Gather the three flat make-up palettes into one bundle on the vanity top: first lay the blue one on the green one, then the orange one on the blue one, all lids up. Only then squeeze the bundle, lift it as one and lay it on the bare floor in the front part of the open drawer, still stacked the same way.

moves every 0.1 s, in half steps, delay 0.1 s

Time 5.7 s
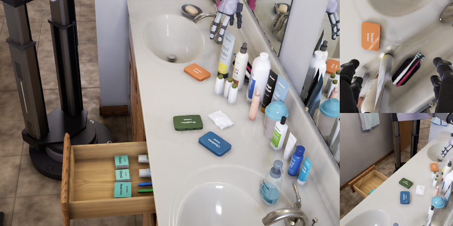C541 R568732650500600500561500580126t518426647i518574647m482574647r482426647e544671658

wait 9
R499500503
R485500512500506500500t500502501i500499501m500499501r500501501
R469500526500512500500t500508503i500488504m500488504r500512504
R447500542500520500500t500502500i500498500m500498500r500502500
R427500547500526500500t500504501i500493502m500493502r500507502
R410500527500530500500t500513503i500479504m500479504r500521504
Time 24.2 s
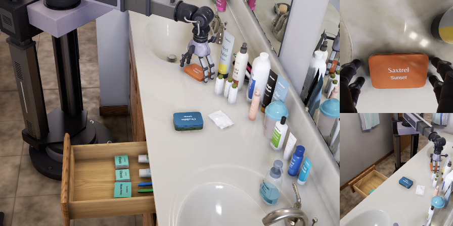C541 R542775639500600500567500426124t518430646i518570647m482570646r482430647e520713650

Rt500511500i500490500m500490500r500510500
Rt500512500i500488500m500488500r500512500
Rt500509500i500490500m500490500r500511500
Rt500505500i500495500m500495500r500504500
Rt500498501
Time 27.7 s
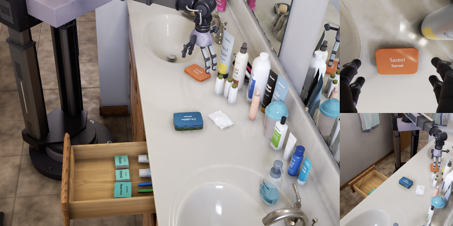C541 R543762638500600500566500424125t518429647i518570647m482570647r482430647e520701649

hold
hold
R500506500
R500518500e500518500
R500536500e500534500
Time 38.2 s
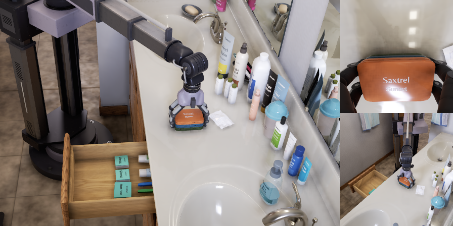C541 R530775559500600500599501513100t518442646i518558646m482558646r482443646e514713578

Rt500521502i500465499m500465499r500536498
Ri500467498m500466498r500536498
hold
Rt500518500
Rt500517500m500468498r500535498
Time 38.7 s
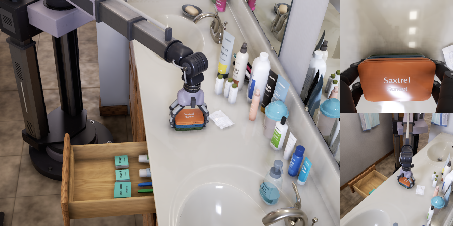C541 R530775559500600500599500513096t518443648i518555647m482556647r482444647e514713578

Ri500470499m500469499r500533499
Rt500515501i500472499m500471499r500532499
Rt500513501i500473499m500473499r500530499
R500498500t500512501i500475500m500474500r500528500
R500490500i500476500m500475500r500527500e499490498
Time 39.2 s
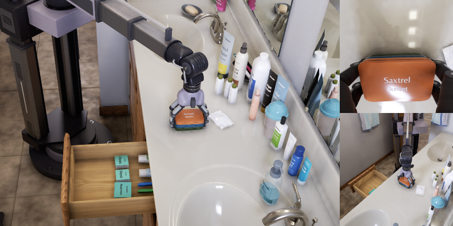C541 R530775559500600500599500513096t519443648i518555647m482556647r482444647e514713578

R500474500t500511501i500477500m500476500e499474498
R500458500e499462498
R500448500e499454498
R500454500e499456498
R500466500e499468498
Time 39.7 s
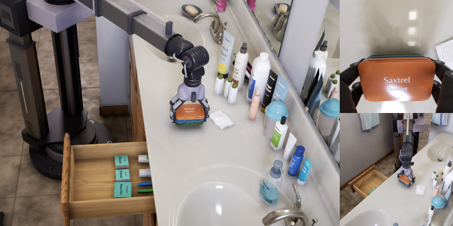C541 R530767559500600500599500513096t519443648i518555647m482556647r482443647e514706578

R500484500
hold
hold
R488502496500506500500
R475500488500514500500
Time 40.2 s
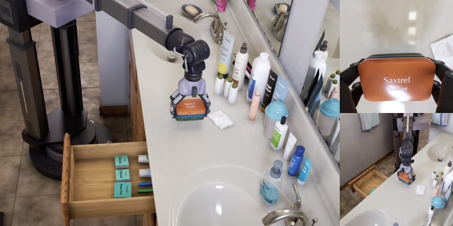C541 R530763559500600500599500513096t519443648i518555647m482556647r482443647e514701578

R457500481500522500500
R447500476500528500500
R436500469500534500500
R434500468500534500500
R431500467500536500500
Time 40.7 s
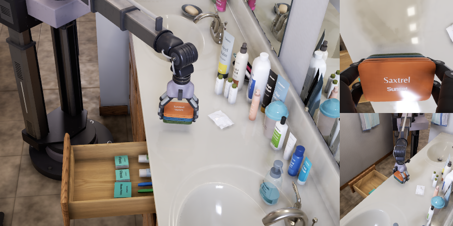C541 R519763553500600500600500492096t519443648i518555647m482556647r482443647e503701573

R429500467500536500500
R429500466500538500500
R431500467500536500500
R429500467500536500500
R429500467498536501500
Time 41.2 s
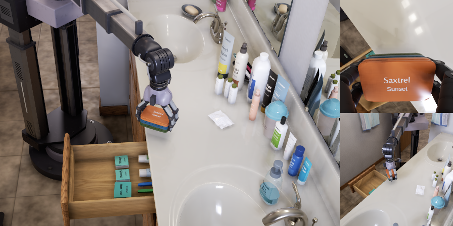C541 R500763544500600500591500459096t519443648i518555647m482556647r482443647e486701565

R431500467498536501500
R431500467501536502500
R432500469501536502500
R431500467500536500500
R431498467500536500500
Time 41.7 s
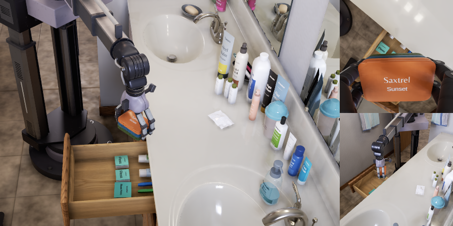C541 R481763535500600500572501431096t519443648i518555647m482556647r482443647e470701558

R431500467498536501500
R429500467498536501500
R429500467500536500500
R431498467500536500500
R431498467500536500500
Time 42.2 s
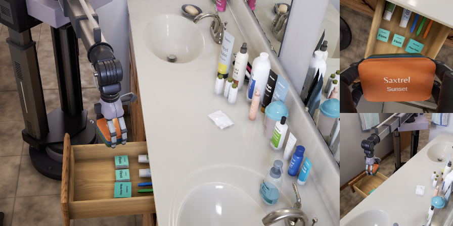C541 R463763526500600500545500411096t519443648i518555647m482556647r482443647e454701550

R434500470500534500500
R440500472501532502500
R454500478499524503500
R469500485498516501500
R483500493500508500500
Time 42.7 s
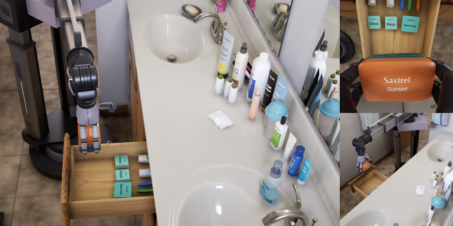C541 R446763519500600500517500401096t519443648i518555647m482556647r482443647e440701543

hold
hold
hold
hold
R500502500
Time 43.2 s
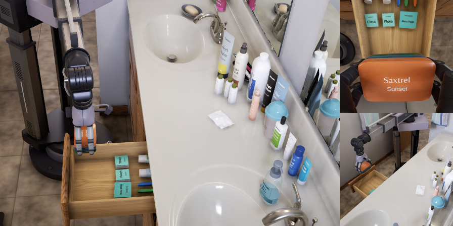C541 R444763518500600500514500401096t519443648i518555647m482556647r482443647e438701542

R500508500e500510500
R500518500e500520500
R500530500e500532500
R500540500e500540500
R500548500e500544500
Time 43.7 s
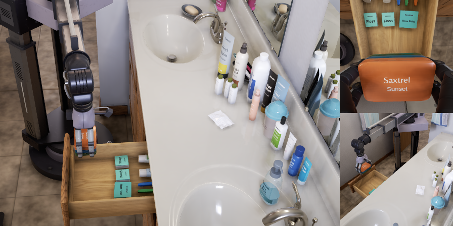C541 R444767518500600500514500401096t519443648i518555647m482556647r482443647e438705542

R500556500e500546500
R500556500e500546500
R500556500e500544500
R500554500e500544500
R500558500e500546500
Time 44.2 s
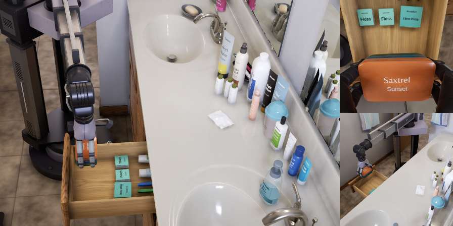C541 R444779518500600500514500401096t519443648i518555647m482556647r482443647e438717542

R501556502e500544500
R501556502e500544500
R500554500e500544500
R500558500e500544500
R500556500e500544500
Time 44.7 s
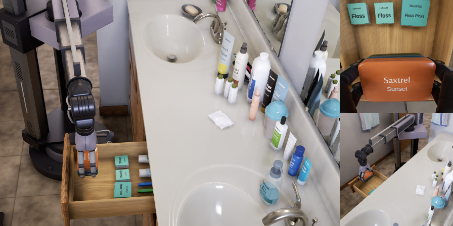C541 R444792518500600500514500401096t519443648i518555647m482556647r482443647e438730542

R500556500e500544500
R500556500e500544500
R500556500e500544500
R500556500e500544500
R500556500e500546500
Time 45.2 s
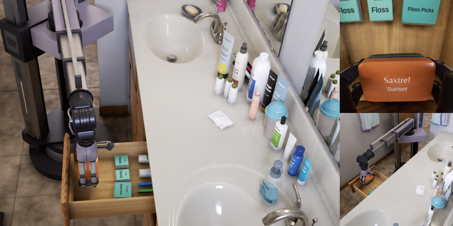C541 R444804518500600500514500401096t519443648i518555647m482556647r482443647e438742542

R500552500e500544500
R500546500e500544500
R500536500e500538500
R500522500e498524501
Re498508501
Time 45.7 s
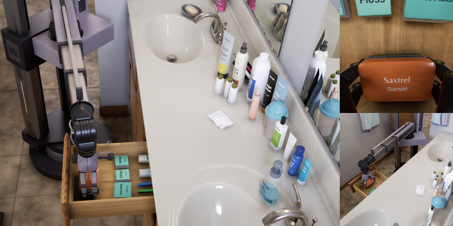C541 R444816518500600500514500401096t519443648i518555647m482556647r482443647e438755542

hold
hold
hold
R500502500
hold
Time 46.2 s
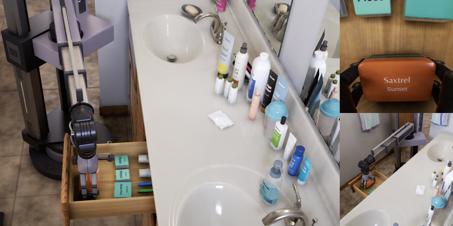C541 R444817518500600500514500401096t519443648i518555647m482556647r482443647e438755542

R500504500
R501506502
R501508502
R500508500
R500508500e498510501
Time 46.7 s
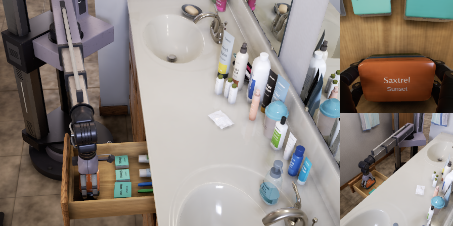C541 R444818518500600500514500401096t519443648i518555647m482556647r482443647e438757542

R500510500e498512501
R500498500e500498500
hold
hold
hold
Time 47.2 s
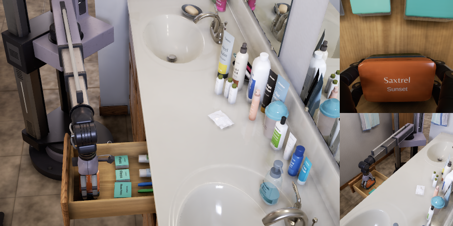C541 R444819518500600500514500401096t519443648i518555647m482556647r482444647e438757542

hold
R500500500t500507501i500487501m500487501r500515501
Rt500501500i500499500m500499500r500501500
Rt500499500i500501500m500501500r500499500
Rt500498500i500501500m500502500r500499500
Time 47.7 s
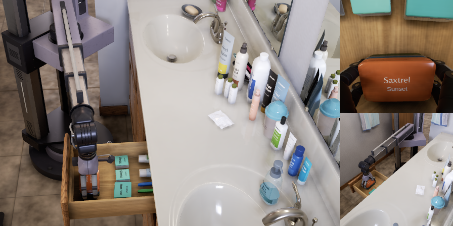C541 R444819518500600500514500401097t519442648i518556647m482556647r482443647e438757542

Rt500498500i500502500m500502500r500498500
Rt500498500i500502500m500502500r500498500
Rt500493499i500508500m500508500r500492500
Rt500490499i500511500m500511500r500489500
Rr500491500
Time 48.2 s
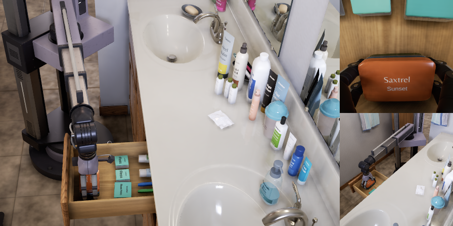C541 R444819518500600500514500401106t519438648i518560647m482561647r482439647e438757542

Ri500505499r500496500
hold
Ri500501500
Ri500501500
hold
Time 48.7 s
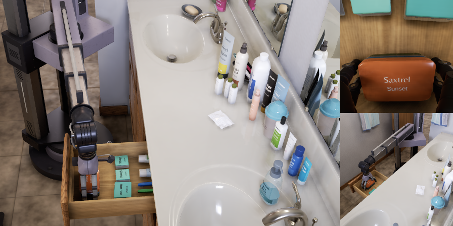C541 R444819518500600500514500401124t519430647i518569647m482570647r482430646e438757542

hold
hold
R500498500
R500490500e500490500
R500476500e500476500
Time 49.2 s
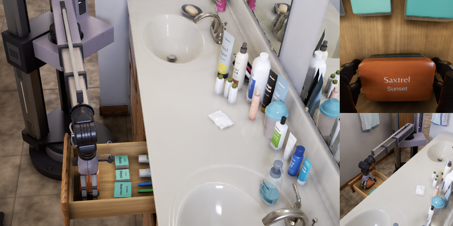C541 R444818518500600500514500401124t519430647i518570647m482570647r482430646e438757542

R500462500e500464500
R500450500e500456500
R500442500e500454500
R500444500e500456500
R500442500e500456500
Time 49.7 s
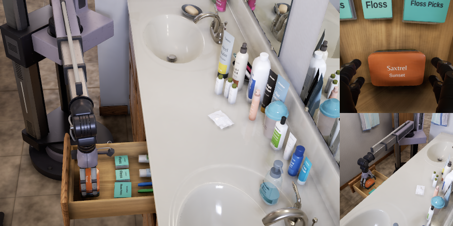C541 R444809518500600500514500401124t519430647i518570647m482570647r482430646e438747542

R500440500e500454500
R500442500e500456500
R500442500e500456500
R500442500e500456500
R500440500e500454500
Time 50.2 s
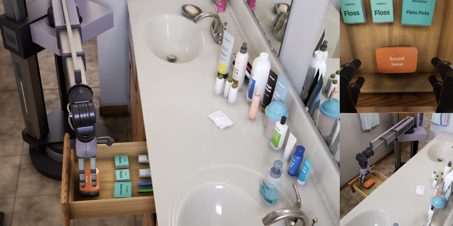C541 R444796518500600500514500401124t519430647i518570647m482570647r482430646e438735542

R500442500e500456500
R500442500e500454500
R500450500e500456500
R500460500e500460500
R500478500e500478500
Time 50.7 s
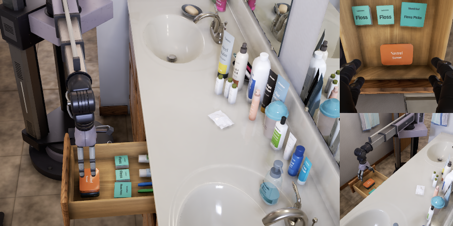C541 R444784518500600500514500401124t519430647i518570647m482570647r482430646e438722542

hold
hold
hold
hold
hold
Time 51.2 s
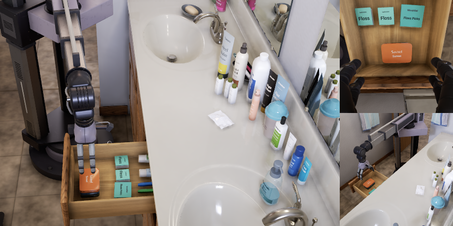C541 R444781518500600500514500401124t519430647i518570647m482570647r482430646e438720542

hold
hold
hold
hold
hold
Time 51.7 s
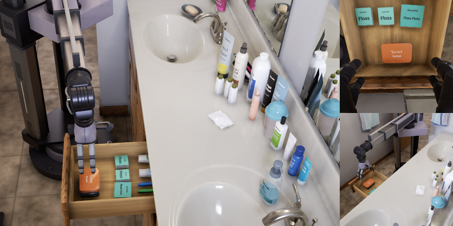C541 R444781518500600500514500401124t519430647i518570647m482570647r482430646e438720542

hold
hold
hold
hold
hold
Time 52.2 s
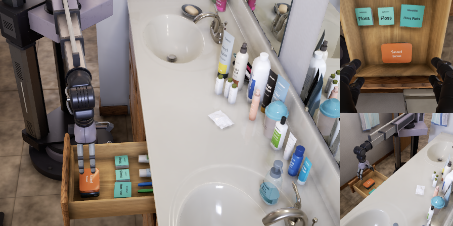C541 R444781518500600500514500401124t519430647i518570647m482570647r482430646e438720542

done
